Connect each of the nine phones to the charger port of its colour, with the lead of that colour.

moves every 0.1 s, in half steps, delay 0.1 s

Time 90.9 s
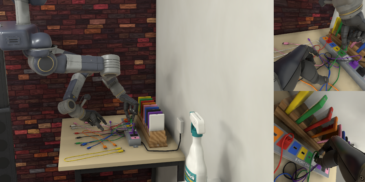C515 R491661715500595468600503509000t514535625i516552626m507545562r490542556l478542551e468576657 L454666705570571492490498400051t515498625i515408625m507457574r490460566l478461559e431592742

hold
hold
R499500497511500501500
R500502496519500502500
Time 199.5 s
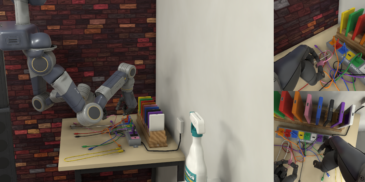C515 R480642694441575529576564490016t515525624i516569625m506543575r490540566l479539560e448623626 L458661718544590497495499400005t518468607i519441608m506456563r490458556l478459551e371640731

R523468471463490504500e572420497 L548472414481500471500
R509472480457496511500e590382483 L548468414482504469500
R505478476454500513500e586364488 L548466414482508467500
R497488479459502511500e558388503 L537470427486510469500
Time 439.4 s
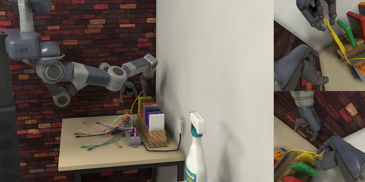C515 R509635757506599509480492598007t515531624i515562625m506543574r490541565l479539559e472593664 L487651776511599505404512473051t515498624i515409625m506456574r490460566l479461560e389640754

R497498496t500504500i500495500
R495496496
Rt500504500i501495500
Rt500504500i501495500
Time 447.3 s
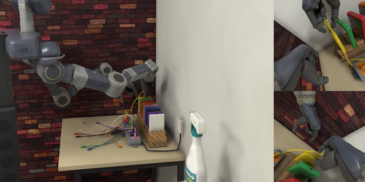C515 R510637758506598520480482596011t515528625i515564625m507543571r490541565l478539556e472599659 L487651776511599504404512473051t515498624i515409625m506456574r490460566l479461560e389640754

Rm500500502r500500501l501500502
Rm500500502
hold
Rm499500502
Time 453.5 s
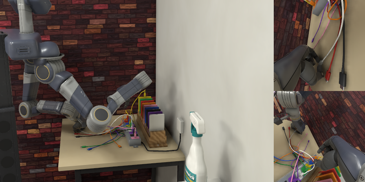C515 R481634698495592539431469566010t515529625i516565625m506544574r490540566l479539559e459623609 L418682726469588537434508425001t517466605i518443607m506457571r490460564l479461557e351650729

L511504487m500500497l501499498
L523504480m500500497r500500497l500500498
L521504484
L513502491m500500497r500500497l500500498e524500500
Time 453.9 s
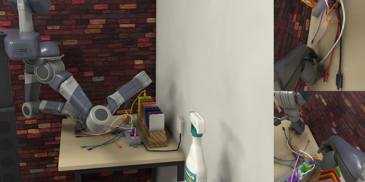C515 R481634698496592539431469566010t515529625i516565625m506544574r490540566l479539559e459623609 L421682724469588537434509425001t516465606i518443607m506457568r490460560l480461555e357650731

L509504491e511500492
L508504488m500500497r500499498l500499498e510500489
L508504488e510500489
L507502490e509500491
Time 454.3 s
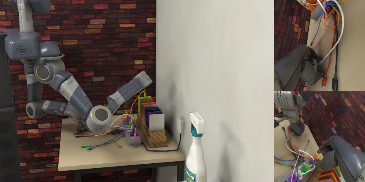C515 R481634698495592539431469566010t515529625i516565625m506544574r490540566l479539559e459623609 L423682722469588537435509425001t516465606i518443607m507457565r491460558l479460552e360650730

L509502491m500499499r499499499l500499499e510502489
L517504484e519500483
L524504478e526498479
L517502484m500499500r500498499l500499500
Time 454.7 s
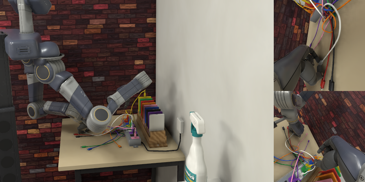C515 R481634698495592539432469566010t515529625i516565625m506544574r490540566l479539559e459623609 L426682719469588537435508425002t516465606i518443607m507456563r490459557l479459551e363650727

L506502492
hold
hold
L497502501
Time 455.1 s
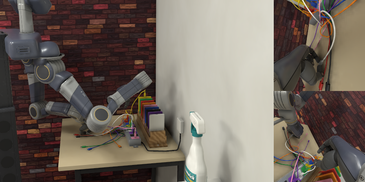C515 R481634698495592539431469566010t515529625i516565625m506544574r490540566l479539559e459623609 L428682717469588537434508425002t516465606i518443608m506455563r490457556l478458551e366650725

Lt502496498i501505497m500501502r500501502l500501501
L497500501t501502501i500498500m500500506r500502506l500501503
L497496501t501505501i499493500m500501510l501503506
L497484501t501506501i499492500r500501508l501502507e493500483
L499472502t500505500r500501505e487500472
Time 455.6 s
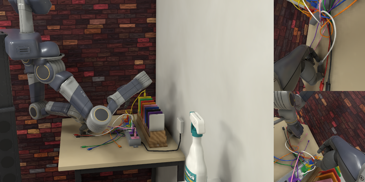C515 R481634698495592539432469566010t515529625i516565625m506544574r490540566l479539559e459623609 L428681717469587537434508425006t517468606i518438607m507456571r490459561l479461555e366650726

L498462499t500502500m500500502e486498464
L498456499r500500501l500500501e489496464
L497468501e491496472
L496486503
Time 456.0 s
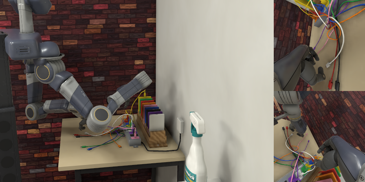C515 R481634698495592539431469566010t515529625i516565625m506544574r490540566l479539559e459623609 L429673717469588537434508425012t517472606i517434607m507456574r490460566l479461559e363650719

hold
hold
L497500501499500497500
L496502500492498489500
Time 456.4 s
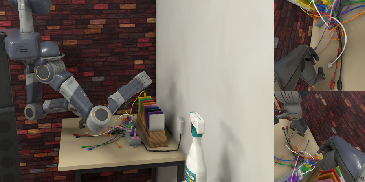C515 R481634698495592539431469566010t515529625i516565625m506544574r490540566l479539559e459623609 L428672717469588537434508425012t517472606i517434607m507456574r490460566l479461559e362650717

L495504502484498479500
L494506504482498473500i500501500
L492506503480498473500
L493506501479498474500
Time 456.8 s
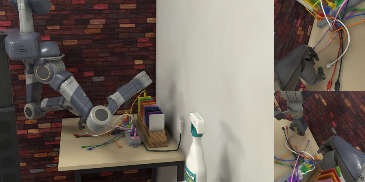C515 R481634698495592539431469566010t515529625i516565625m506544574r490540566l479539559e459623609 L428673717483595526437510423011t517472606i517435607m507456574r490460566l479461559e359650724

L495506502479498474500
L494508504479498474500e472494553
L492510503481498475500
L493518501487496485500
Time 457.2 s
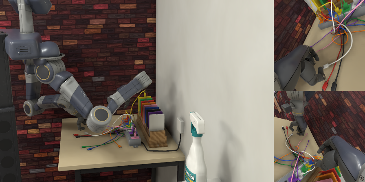C515 R481634698495592539432469566010t515529625i516565625m506544574r490540566l479539559e459623609 L428675717501599511440510421011t517472606i518435607m507456574r490460566l479461559e354650737

L496526498
L501526498500500500500
L502522496
L502516496
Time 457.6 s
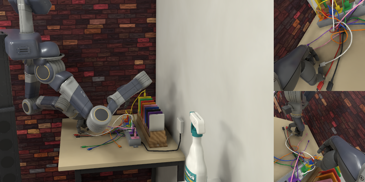C515 R481634698495592539431469566010t515529625i516565625m506544574r490540566l479539559e459623609 L428680716506600507441509420011t517472606i518435607m507456574r490460566l479461559e351649742

L500512500
L497508501
hold
Lt501500500
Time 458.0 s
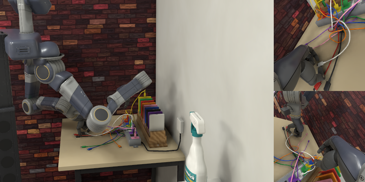C515 R481634698495592539431469566010t515529625i516565625m506544574r490540566l479539559e459623609 L428682716506600507441509420011t517471606i518435607m507456574r490460566l479461559e351649742

hold
Rt500495500i499504501 Lt501496500i501504500
Lt500495500
Rt500496500i499504500 Li500505500
Li500505500
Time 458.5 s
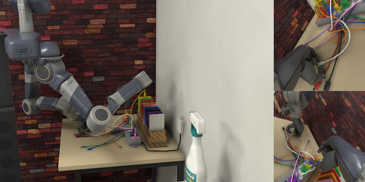C515 R481634698495592539431469566016t515525625i515568626m506544574r490540566l479539559e459623609 L428682716505600506441508420007t518469606i518438608m507456574r490460566l479461559e351649742

Li500505500
Lt500497500i501505500
Lt500497500i500500501
Lt500498499i500503499
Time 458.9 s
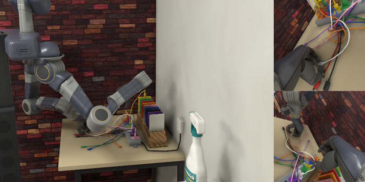C515 R481634698495592539431469566017t515524625i515569625m506544574r490540566l479539559e459623609 L428682716505600507441509420003t517467606i519443608m507456574r490460566l479461559e351649742

Lt501495498i501506497m500500497r500500497l500499498
Lt501492496i502509495l501500497
Lm500500497r500500497l501499497
L499496502m500500497r500500497l501499498
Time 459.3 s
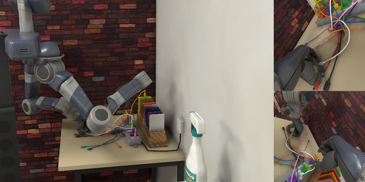C515 R481634698495592539431469566017t515524625i515569625m506544574r490540566l479539559e459623609 L428682716506600507441509420002t518466606i519443608m507456571r490460563l479461557e351649742

L499486502m500500497r500500497l501499498
L499474502t500493497i501508496m500500497r500500497l500500498
R498498499 L498464504t500496498i500505497m500500497r500500497l500500498
R495494493502508501500 L501460512t500497499i500505498m500500497l500500498
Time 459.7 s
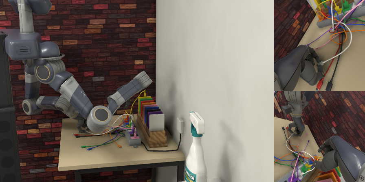C515 R481634698495592539431469566017t515524625i515569625m506544574r490540566l479539559e459623609 L429679716505600507441509420001t518466606i519443608m507456568r490460560l479460554e352649741

R494488484503520504500 L508460521498502499500m500500497r500499498l500499498
R491478472505534503500 L517468528479508499500
R489470462508544502500 L526478530457516497500r499498499
R487466458510546503500e427536463 L529484523448522493500t500496498
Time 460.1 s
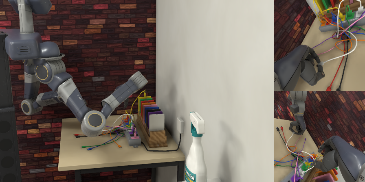C515 R480631693501591542445466576017t515524625i515569625m506544574r490540566l479539559e453627605 L432671721506600496438501422002t518466607i518443609m507456564r490459558l479459552e350649741

R489466459512546503500e424536473 L533482514446522488500t500495498i501506497m500499500
R490470464512548503500e425538486 L539480503451524483500t500494497i501506496m500499499r500499499
R494476471511546505500 L545476493455526478500t500493497i501507496l500499499e488500492
R499490484508536506500 L553470481463530471500t500493496
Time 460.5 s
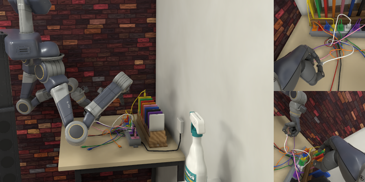C515 R479624685515587547476457587017t515524625i515569625m506544574r490540566l479539559e437635599 L440667721511590458424480438002t518466606i518443609m507455564r490457557l479459552e343647742

R500504496504526506500 L559464469469530463500t501492496i502508495m500500499
R500506500503514504500 L563458457476530457500r500500499
L566454445480528453500
L569450435479526457500t500492496
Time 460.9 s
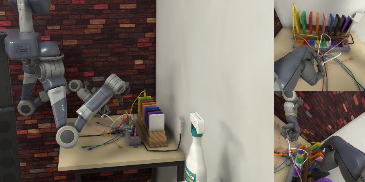C515 R479624684520586547493453588017t515524625i515569625m506544574r490540566l479539559e427640602 L454658713521574437408493461002t518466606i519444608m507455563r490457556l478458551e345648738

R498500499 L572446428476524462500
L575444423474526470500
L569446425475526479500
L552454438479522483500
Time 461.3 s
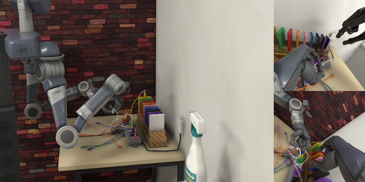C515 R479624684520586547492454588017t515524625i515569625m506544574r490540566l479539559e427640602 L470645697524555420403512479002t518466606i519444608m507455563r490457556l478458551e357650726

L533468458485516489500
L515482478494510495500t500493497i500507496
Lt500496498i500505498
Li500504498m500500501
